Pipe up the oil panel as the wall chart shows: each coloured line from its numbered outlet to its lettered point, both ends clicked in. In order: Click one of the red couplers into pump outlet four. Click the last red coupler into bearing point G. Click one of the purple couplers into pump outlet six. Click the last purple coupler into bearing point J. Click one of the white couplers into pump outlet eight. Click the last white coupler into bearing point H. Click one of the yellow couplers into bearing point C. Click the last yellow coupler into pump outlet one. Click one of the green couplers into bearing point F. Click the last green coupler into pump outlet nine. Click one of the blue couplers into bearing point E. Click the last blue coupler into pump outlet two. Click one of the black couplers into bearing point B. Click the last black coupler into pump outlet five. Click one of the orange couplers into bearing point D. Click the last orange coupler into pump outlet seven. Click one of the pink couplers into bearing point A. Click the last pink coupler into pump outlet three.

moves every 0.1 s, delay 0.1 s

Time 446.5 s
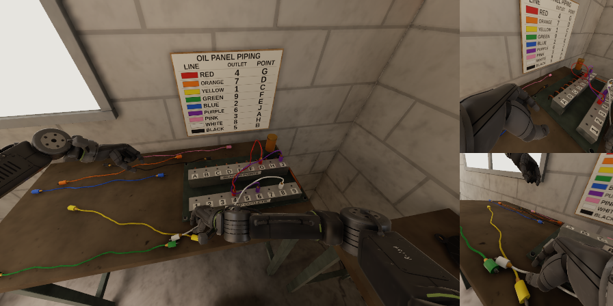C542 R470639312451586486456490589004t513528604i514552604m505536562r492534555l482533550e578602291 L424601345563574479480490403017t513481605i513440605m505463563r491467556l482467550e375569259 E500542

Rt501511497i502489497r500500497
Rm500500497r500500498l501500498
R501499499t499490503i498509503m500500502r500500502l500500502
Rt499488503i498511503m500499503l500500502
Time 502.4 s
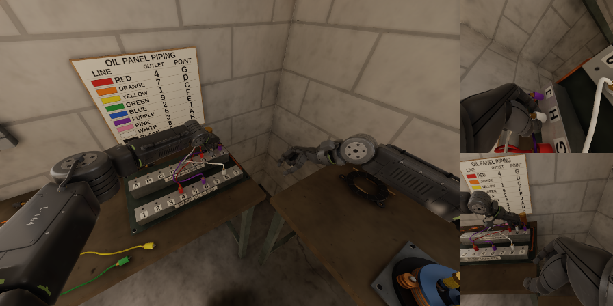C542 R542600342435573478478510597016t513519605i513560605m505536562r492534556l482533550e618574268 L478624391480596520439504421000t506468603i513447606m506462552r492464547l481465543e424571308 E500542

hold
hold
L493513499t511469482i507538477r499500500
L493513500t512468482
L493514500
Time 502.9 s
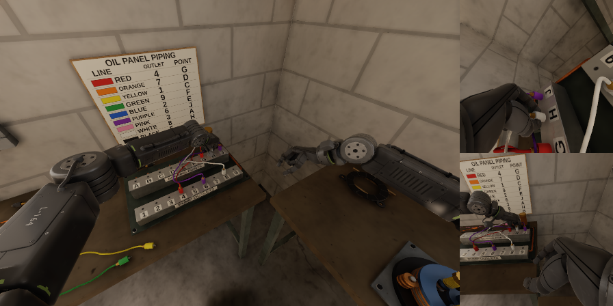C542 R542600342435573478479510597016t513519605i513560605m505536562r492534556l482533550e618574269 L478624391480596520439504421000t505466602i514446606m506462552r491464547l481465543e424571308 E500542

L493514499i507539477
L493514499
hold
hold
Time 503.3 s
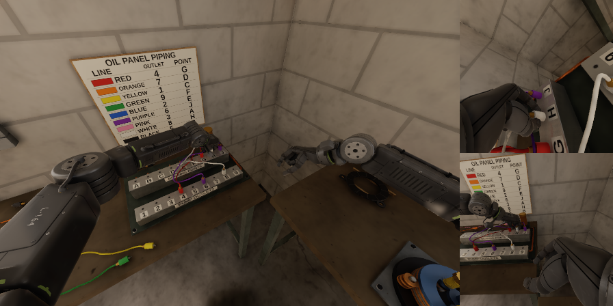C542 R542600342435573478479510597016t513519605i513560605m505536562r492534556l482533550e618574268 L478625391481596520439504421000t505465602i514446606m506462553r491464547l481465543e424572307 E500542

hold
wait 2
L496505499
L497501499
L498498500
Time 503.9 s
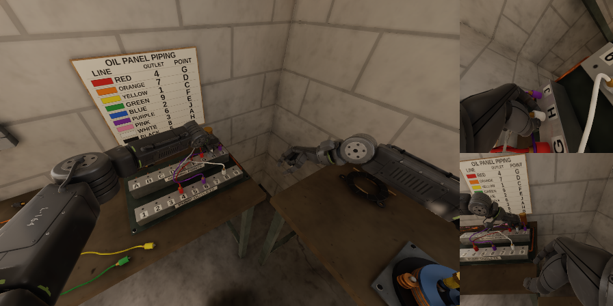C542 R542600342435573478479510597016t513519605i513560605m505536562r492534556l482533550e619574268 L478625391480596520439504421000t505465602i514445606m506462553r491464547l481465543e424571307 E500542

L499496499
hold
hold
hold
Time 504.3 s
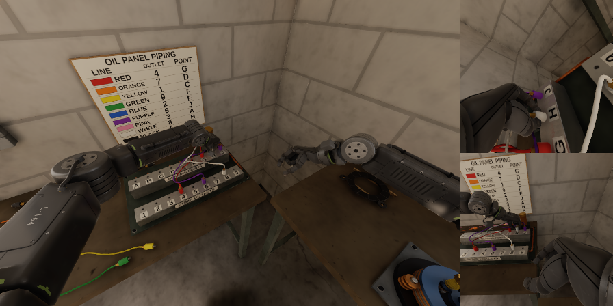C543 R542600342435573478479510597016t513519605i513560605m505536562r492534556l482533550e619574267 L479625390480596519439502421000t506466602i514446606m506462553r491464547l481465543e425571307 E500542

Lt511472485i506536480m500500501l500500501
L498497499t508488494i502521491m499501504r501502502l501501503
Lt507507501i500502498m499502507r501502506l501502506
Lt506514502i500494500m500501505r500502508l501501504
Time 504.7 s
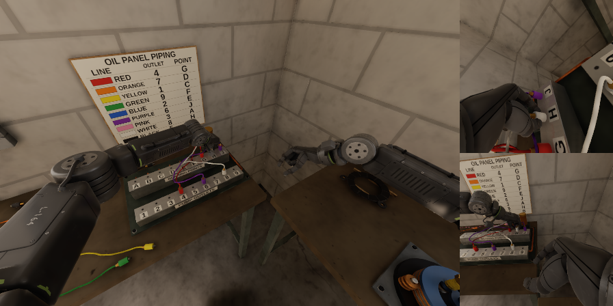C543 R542600342435573478478510597016t513519605i513560605m505536562r492534556l482533550e619574267 L479624390480596518439502421002t509469603i513446605m505464556r492466549l482467546e425571307 E500542

Lt505514502i500493500m500500504r500501507
Lt502510501i500494500m500500503r500500505l500500501
Lt500503500i499498500l500500501
Li500501500m500499502r500499502l500500501
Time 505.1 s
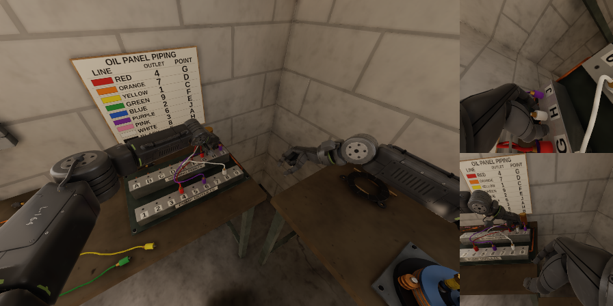C542 R543600342435573478479510597016t513519605i513560605m505536562r492534556l482533550e620574267 L479624390479596519439502421018t513482605i513439605m505464561r492467556l482467548e425571307 E500542

L501494498m500499502l500500502
L501484496499500499500
L503470491498499497500r499500500e494483501
L505456483496497495500
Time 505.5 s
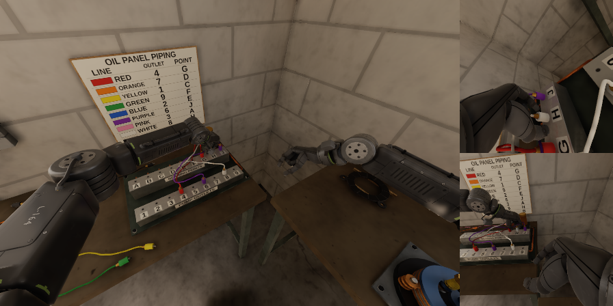C543 R542600342435573478478510597016t513519605i513560605m505536562r492534556l482533550e619574267 L479620389480596518439502421017t513482604i513440605m505463563r492466557l482467550e424568307 E500542

L508451469493495490500r500500499
L511455452490494484500
L512468437487493478500r500500499
L511485428485492474500r500500499e457507478
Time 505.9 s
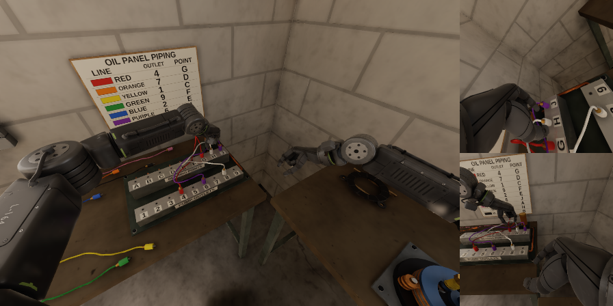C543 R542601342435573478478510597016t513519605i513560605m505536562r492534556l482533550e619574267 L483606376495600508445504417017t513482604i513440605m505463563r492466556l482467550e415563304 E500542

L508501423485492473500e454515472
L503513421485491473500
L493519421487491474500
L481522422488490475500
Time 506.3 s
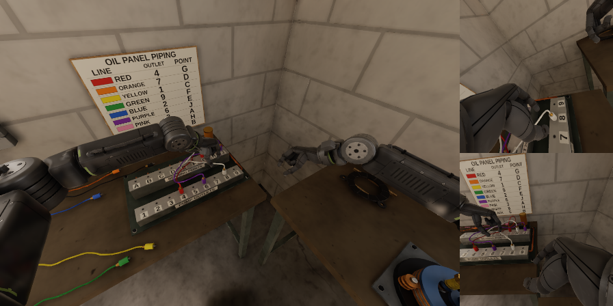C543 R543600342435573478478510597016t513519605i513560605m505536562r492534556l482533550e619574267 L486607354521598495454506412017t513482604i513440605m505463563r492466556l482467550e403567297 E500542

L468523426490489478500
L456522431491488481500
L447521438493487485500
L440520444494487489500
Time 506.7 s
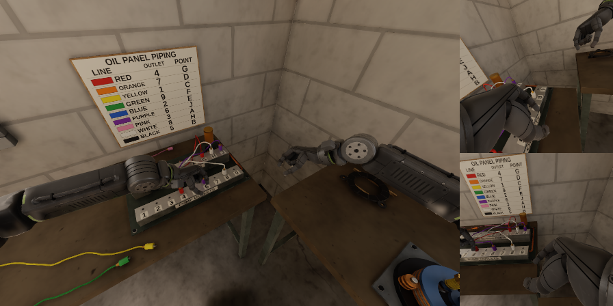C542 R543600342435573478478510597016t513519605i513560605m505536562r492534556l482533550e620574267 L474614328547588491469506405017t513482604i513440605m505463563r492466556l482467550e381573271 E500542

L435520450495487492500
L431519455496488494500
L429519458496488494500
L428519460496487494500
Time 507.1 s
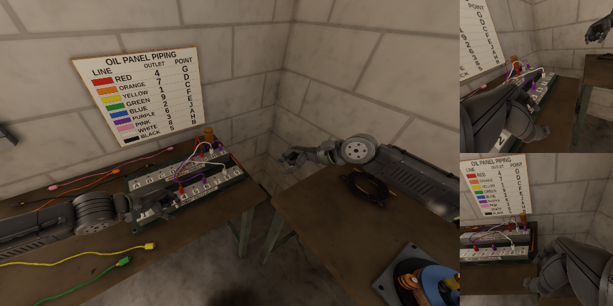C542 R543600342435573478478510597016t513519605i513560605m505536562r492534556l482533550e620574268 L455620315555583494482504402017t513482604i513440605m505463563r492466556l482467550e372566251 E500542

L432520463497486494500
L439520466497486494500
L451520471498487494500
L463519477498489493500e502481487
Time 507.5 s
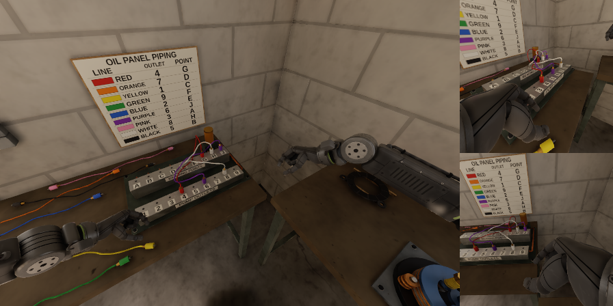C542 R543600342435573478478510597016t513519605i513560605m505536562r492534556l482533550e620574268 L431627302563578501500501400017t513482604i513440605m505463563r492466556l482467550e371549229 E500542

L477518484499491493500e501495496
L489516489500492493500e500503502
L497513494500494495500e499508501
Le499506500
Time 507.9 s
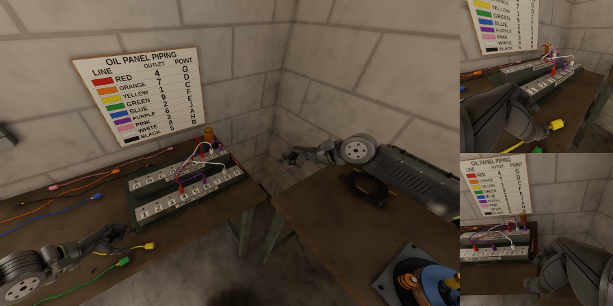C542 R543600342435573478479510597016t513519605i513560605m505536562r492534556l482533550e620574268 L426633298568573507510500401017t513482604i513440605m505463563r492466556l482467550e371549228 E500542

hold
hold
hold
hold
hold
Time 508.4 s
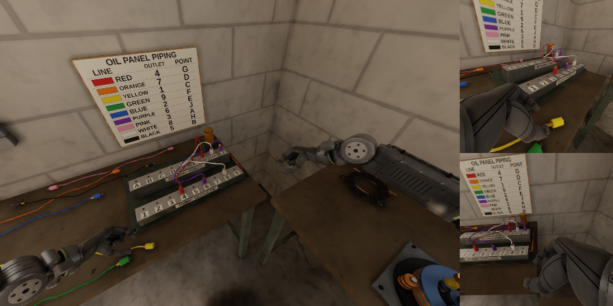C542 R543600342435573478479510597016t513519605i513560605m505536562r492534556l482533550e620574268 L426634298569572508511500401017t513482604i513440605m505463563r492466556l482467550e371550228 E500542

hold
hold
hold
L502499499
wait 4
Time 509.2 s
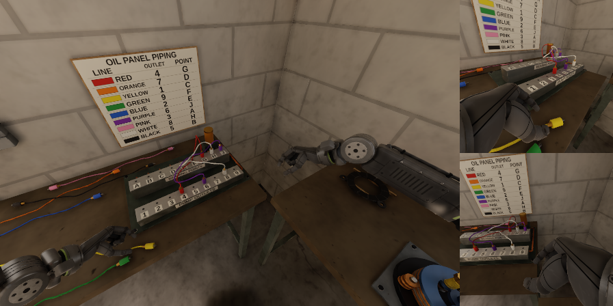C542 R543600342435573478479510597016t513519605i513560605m505536562r492534556l482533550e620574268 L426633298569572508511500401017t513482604i513440605m505463563r492466556l482467550e371550228 E500542

L510507500500500499500t500499500i500501500
L518514500500501499500t500494499i500506499m500500499r500500499l501500499
L523519501t500498500i500503500r500500499l501500500
L520520501t500498500i500502500
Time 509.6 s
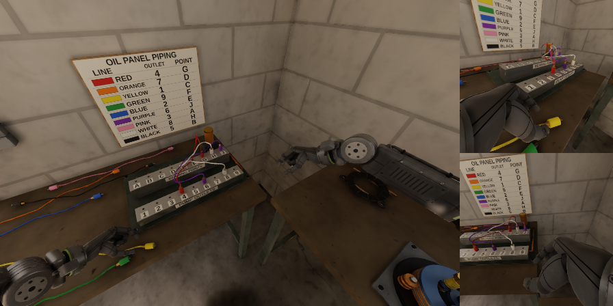C542 R543600342435573478479510597016t513519605i513560605m505536562r492534556l482533550e620574268 L430636298570571507511500401013t513479604i513443605m505463562r492466555l482467550e370554231 E500542

L515518500t501494499i501506499m500500499r500500499l500500499
L509515499t500499500i500501500m500500501r500500501l500501500
L505510499t500496499i500505499m499500500r500500499l500500499
Lt499502501i499497501m500500501r500500501l500500501
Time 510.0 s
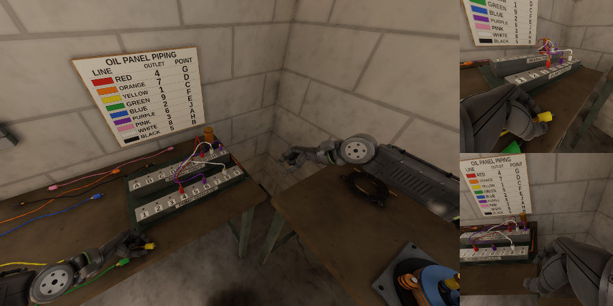C542 R543600342435573478479510597016t513519605i513560605m505536562r492534556l482533550e620574268 L435642298570571507510500401008t513476604i513446605m505464562r492466555l482467550e370559235 E500542

Lt499502501
Lt498503501i499496501
Lt498504501
Li499495501
Lt498497500i499503500
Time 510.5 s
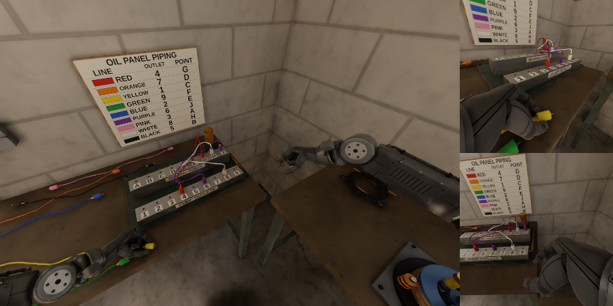C542 R543601342435573478479510597016t513519605i513560605m505536562r492534556l482533550e619574268 L435642299570571507510500401008t514475604i513447605m505464562r492466556l482467550e370559236 E500542

Li500503500
Lt499496500i500504500
Li500504500
Li500502499
Lt499492498i501507498m500500498r500500498l500500498
Lt499488496i501511496m500500497
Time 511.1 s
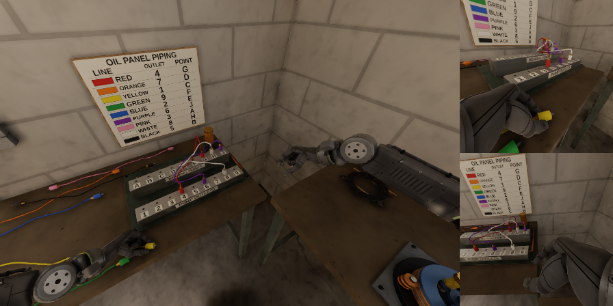C542 R543601342435573478479510597016t513519605i513560605m505536562r492534556l482533550e619574268 L435642299570571507510500401006t515474605i514448605m505463562r492466555l482467550e370559236 E500542

Lt499488496r500500497l501500498
Lt499488496i501512496m500500497l501499498
Lr500500498
Lm500500497r500500498l500500498
hold
Lm500500497r500500498l500500498
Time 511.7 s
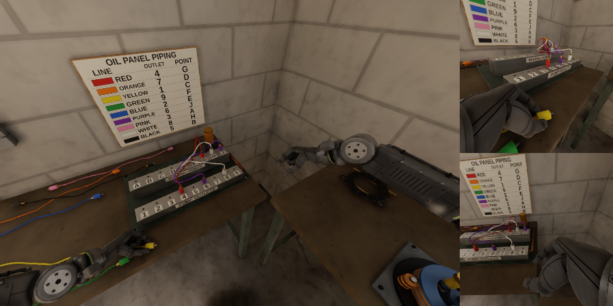C542 R543601342435573478479510597016t513519605i513560605m505536562r492534556l482533550e619574268 L435642299570571508510500401004t514472604i513449605m506463556r492466551l482467546e370559236 E500542

hold
L499500498m500500498r500500498l500499498
L497487501500501501500t499490497i501510497m500500498r500499498
L493472506499503502500m500499498l500499498
L489454513499507505500t500492498i501508498r500499499
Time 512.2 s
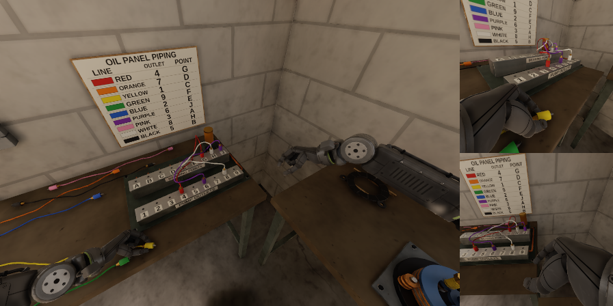C542 R543600342435573478479510597016t513519605i513560605m505536562r492534556l482533550e620574268 L434639299569572506509500400004t513472604i513449605m506463553r492466548l482465544e370557233 E500542

Re500501500 L488444518499511507500t500494498i501507498r500499499e502469485
L490445521499515510500t501493498i502509497e502473493
L493451523499518511500t501492498
L494460524500519513500t501491497r499499499
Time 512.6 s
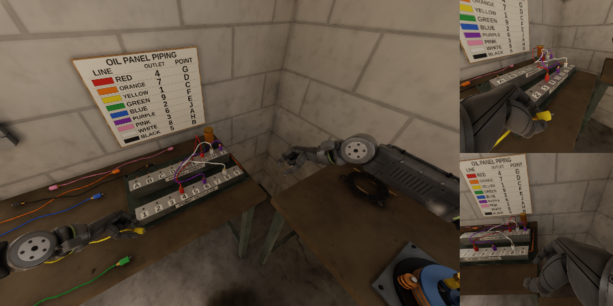C542 R543600342435573478479510597016t513519605i513560605m505536562r492534556l482533550e619574268 L430622306561579495494498400005t513473604i514449605m506462553r492465548l482465543e371548230 E500542

L494467524500519513500
L495473522501520513500
L497478520501520513500
L497481520503520513500
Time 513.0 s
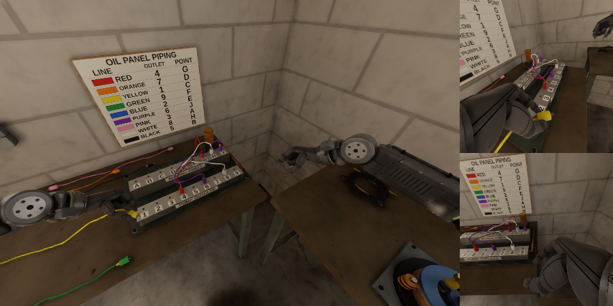C542 R543600342435573478479510597016t513519605i513560605m505536562r492534556l482533550e620574268 L428612313546587483472496404005t513473604i514449605m506462553r491464547l482465543e370551234 E500542

L498483520503520513500t501492498i500507498
L499484521504519514500t502495499i500504499m500500501r500500501l500500501
L500485522506518514500m500501502r500501502l500501502
L500486523507517514500t501495499m500501503r500501503
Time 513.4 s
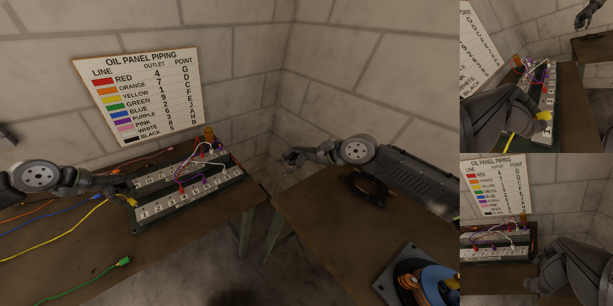C542 R543600342435573478479510597016t513519605i513560605m505536562r492534556l482533550e620574268 L427608319530593478454494412005t514473604i513449605m506462553r491464548l482465543e370556241 E500542

L501487523509517514500t500495499l501501502
L501487525510516515500
L502488526512515515500
L503490528514513515500
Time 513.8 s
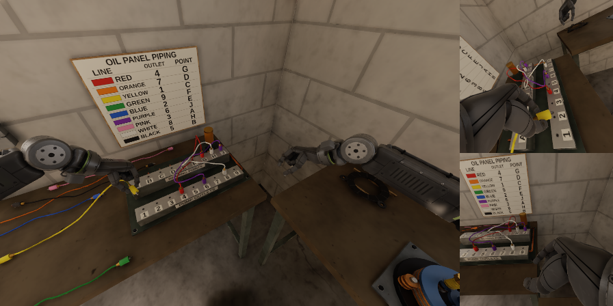C542 R543600342435573478479510597016t513519605i513560605m505536562r492534556l482533550e620574268 L426603329508599486437494423005t514473605i513449605m506463556r491465550l482466545e373563253 E500542

L504492529515510515500
L505494530517508515500
L506495531518505516500t500494498i501506498m500500501
L506498532519503515500t500493498i501507498
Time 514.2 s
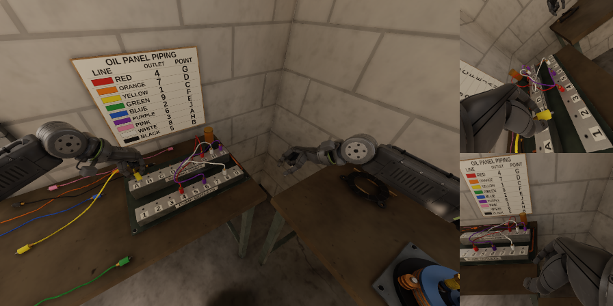C542 R543600342435573478479510597016t513519605i513560605m505536562r492534556l482533550e620574267 L427601340490599504430495429005t514473605i513449605m506463556r491465550l482466545e375567260 E500542

L507500532520501515500t500492498m500499499r500500499l500499499
L507504530520501514500t500491498i501508498r500499498
L507508527520501515500i501509497m500500498l500499498
L506513524520502515500m500500498r500499498
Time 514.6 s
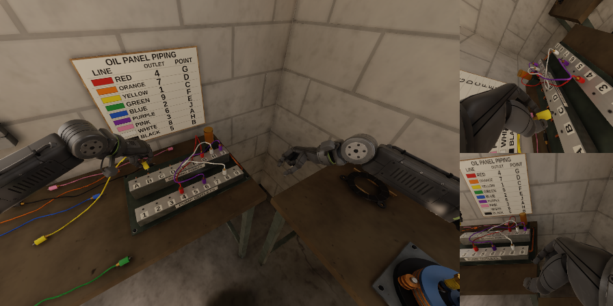C542 R543601342435573478479510597016t513519605i513560605m505536562r492534556l482533550e620574267 L428602351473593525429499429005t514473605i513449605m506463555r491464549l482465544e378570266 E500542

L506517521520504514500t500491497
L505523518519505514500
L504527514518506514500
L503530509517507512500
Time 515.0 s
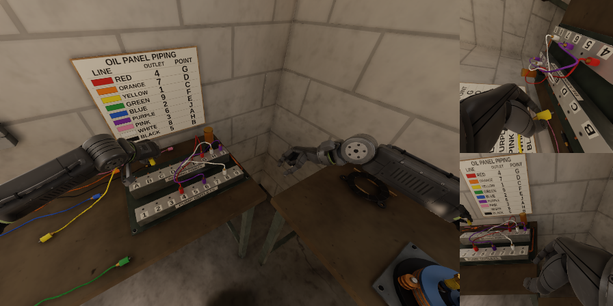C542 R543600342435573478479510597016t513519605i513560605m505536562r492534556l482533550e620574267 L429608359461580546426502433005t514473604i513449605m506463553r491464548l482465543e380576268 E500542

L503529504514507510500
L502525501511506508500
L501520499508505506500t500492498i501507498
L500512498t500495499i501504499
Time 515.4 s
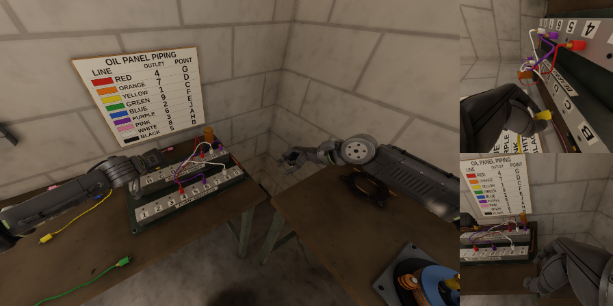C542 R543600342435573478479510597016t513519605i513560605m505536562r492534556l482533550e620574267 L430617361457568559421503439005t514473604i513449605m506463553r491464548l482465543e381580266 E500542

Lm500500502r500501501l501501501
Lr500501502l501501502
Li500504499m500500503r500501502
hold
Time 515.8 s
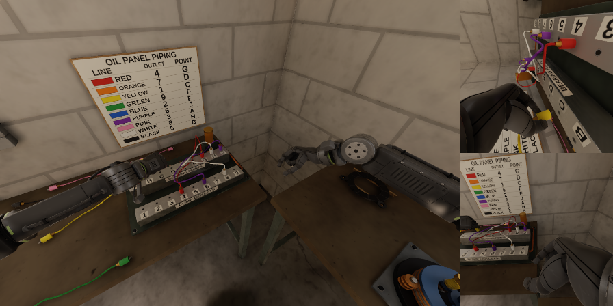C542 R543601342435573478479510597016t513519605i513560605m505536562r492534556l482533550e620574267 L430618361457566561420503440005t514473605i513449605m506463556r491465549l482466545e381581265 E500542

hold
hold
L500504502501500503500e502500505
L499508504501500506500
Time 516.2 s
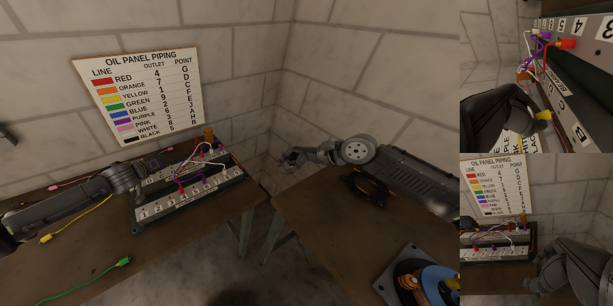C542 R543600342435573478479510597016t513519605i513560605m505536562r492534556l482533550e620574267 L430619361456566561420503440005t514473605i513448605m506463557r491465550l482466545e381581266 E500542

L499510504501500506500i501506498
L499509502
L500506500
L500504499
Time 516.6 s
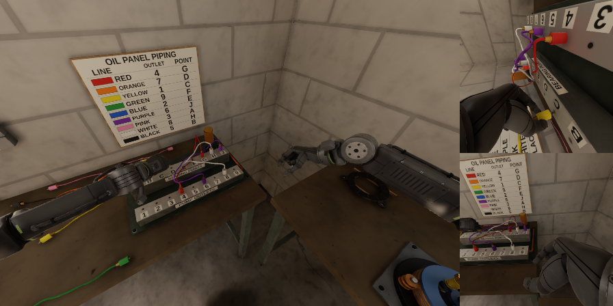C543 R543600342435573478479510597016t513519605i513560605m505536562r492534556l482533550e619574267 L430622362453563562420499440005t514473605i513449605m506463557r491465550l482466545e382582267 E500542

L500501499495500496500
L499500500489500492500
L499499501485500489500
L498498501484500488500
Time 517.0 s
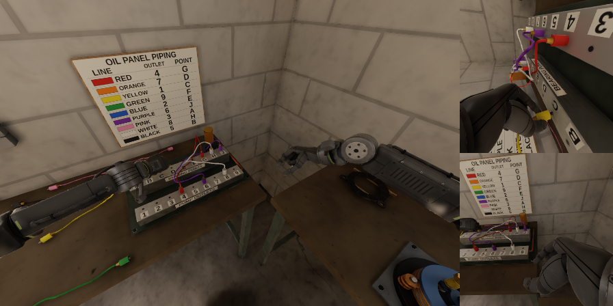C542 R543600342435573478479510597016t513519605i513560605m505536562r492534556l482533550e619574268 L429622363457572555420499440005t513473605i513449605m506463557r491465550l482466545e382580268 E500542

L499498501483500487500
L499498501483500487500t501494498m500500499
L499498501483500487500
L499498501483500487500
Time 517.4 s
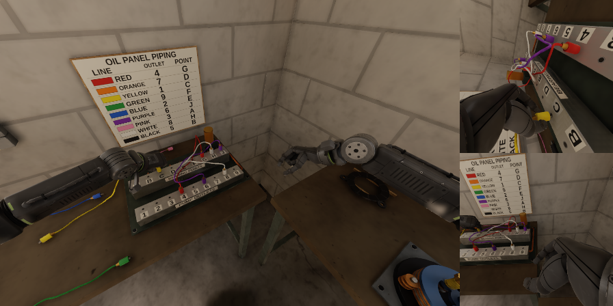C542 R543600342435573478479510597016t513519605i513560605m505536562r492534556l482533550e619574268 L430622363469586540420499440005t513473604i513449605m506463556r491465550l482466545e382577271 E500542

L498498501483500487500
L499498501484500488500
L500498500489500491500
hold
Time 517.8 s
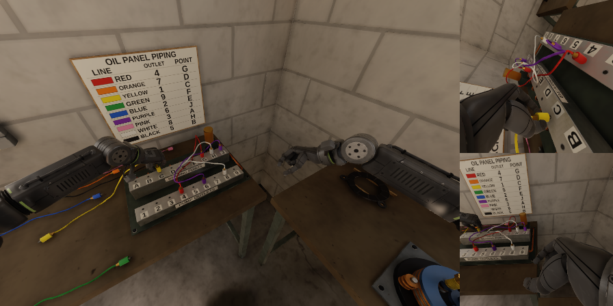C543 R543600342435573478479510597016t513519605i513560605m505536562r492534556l482533550e620574267 L429622363481595523420499440005t513473604i513449605m506463556r491465550l482466545e384576274 E500542

hold
hold
hold
hold
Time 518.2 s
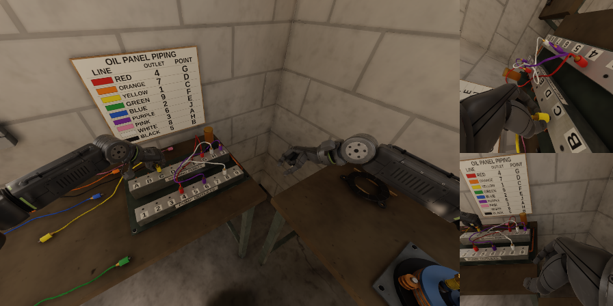C543 R543600342435573478479510597016t513519605i513560605m505536562r492534556l482533550e620574267 L430622363483596522420499440005t513473604i513449605m506463556r491465550l482466545e384576274 E500542

hold
Lt501490497i502509497
L501500499t501488496i502512496m500500499r500499499l500499499
L501501499m500500498r500499498
L501502499l500499498
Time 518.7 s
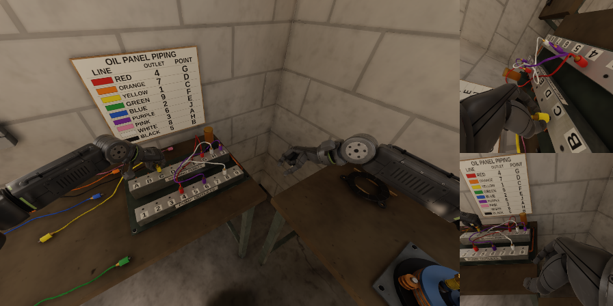C543 R543600342435573478479510597016t513519605i513560605m505536562r492534556l482533550e620574267 L430622363483596522420499440005t512473604i513449605m506463556r491465550l482466545e384576274 E500542

L500504498m500500498r500500498
L499506498t502485495i502514495
L499508497499500501500t503482494i503516494
L498508497t503480493i503518493
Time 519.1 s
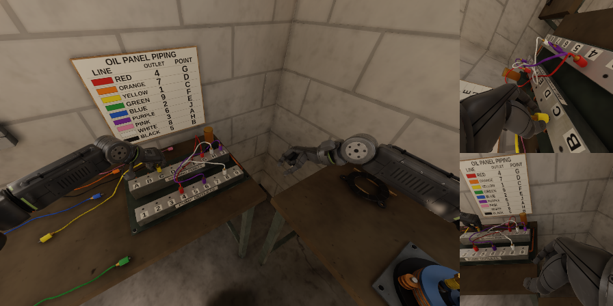C542 R543600342435573478479510597016t513519605i513560605m505536562r492534556l482533550e619574268 L430623363483596522420499440004t511473604i513450605m506462553r492464547l482465543e384576275 E500542

Lt504478491i504521491r500499500
L498506498t505476490i505523489
Lt505475489i505524488
hold
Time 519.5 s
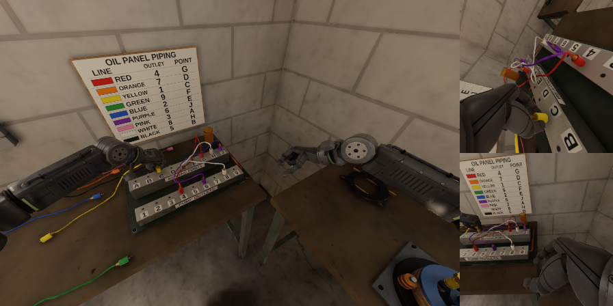C542 R542600342435573478479510597016t513519605i513560605m505536562r492534556l482533550e619574268 L429623363482596522420499440003t510472604i513450605m506462553r492464547l482465543e384576275 E500542

hold
L498508499t506469485i506529484
L498510499t507468484i507530483
L497513498t507468483i507531482
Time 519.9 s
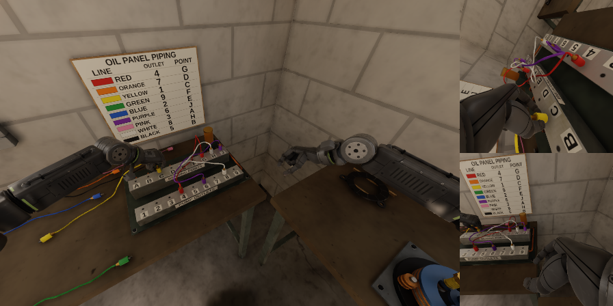C542 R542600342435573478479510597016t513519605i513560605m505536562r492534556l482533550e619574268 L429624363482596522420499440003t510472604i513450605m506462553r492464547l482465543e384576275 E500542

L496514498t508467483
L495514498
hold
L495510498
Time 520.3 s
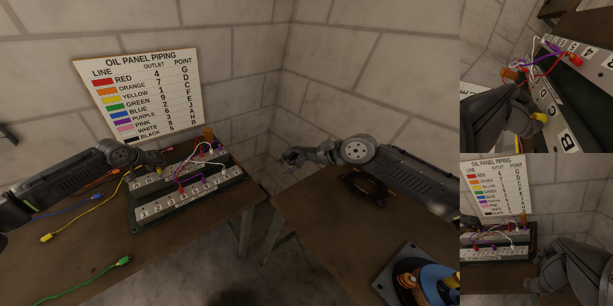C542 R542600342435573478478510597016t513519605i513560605m505536562r492534556l482533550e619574268 L429625363482596522420499440002t507471603i513450605m506462553r492464547l482465543e384577275 E500542

hold
hold
L497505499
L499501499
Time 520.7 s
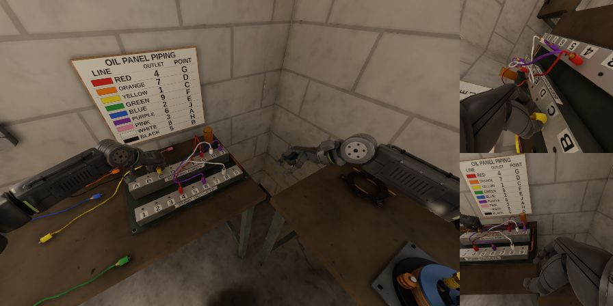C542 R542600342435573478479510597016t513519605i513560605m505536562r492534556l482533550e619574268 L429625363482596522420499440002t507471603i513450605m506462553r492463547l482465543e384577275 E500542

L500498500
L500496499
L500496499
hold
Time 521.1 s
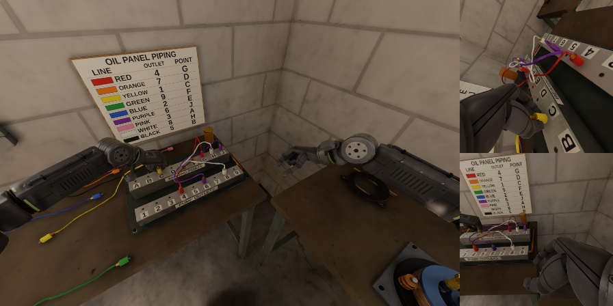C543 R543600342435573478479510597016t513519605i513560605m505536562r492534556l482533550e620574267 L430625362482596521420498440003t508471604i513450605m506462553r492463547l482465543e385577274 E500542

hold
hold
hold
R489500507501500500500 Lt508469485i506529484
R476501518502499500500 L501495498t506483493i503516493m500500502r500502502l500500502
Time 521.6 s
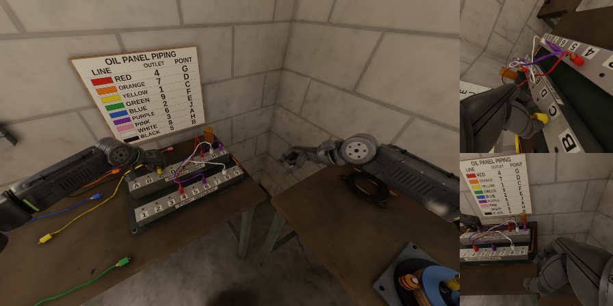C543 R543600342435573478479510597016t513519605i513560605m505536562r492534556l482533550e619574268 L430625362482596521420498440003t508471604i513450605m506462553r492463547l482465543e384577274 E500542

R461503530503499500500 L502487496499499499500t505501500i500498500m499501506r500504504l501502504
R451503539503499500500 L505477494498497497500t504509501i499491501m499501508r500502507l501502506
R444502542503500500500 L508464489495494493500t503510500i498490500m500501507
R439500542503500500500e448508551 L511459485491490489500t501509500m500500504l500500503
